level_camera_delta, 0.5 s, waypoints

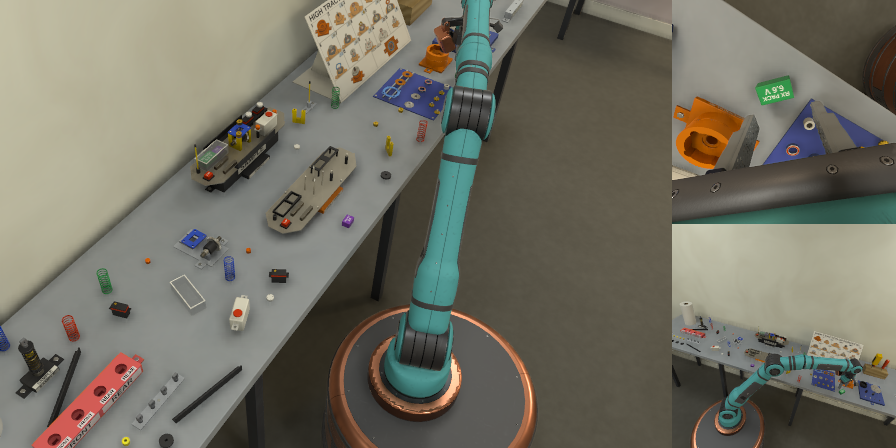R 471 1191 1841, -1 100 -1, 24 -1 -97, 60. Camera 2125, 4 73 68, 100 -6 0

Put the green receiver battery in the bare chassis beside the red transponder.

R511553512501497499500
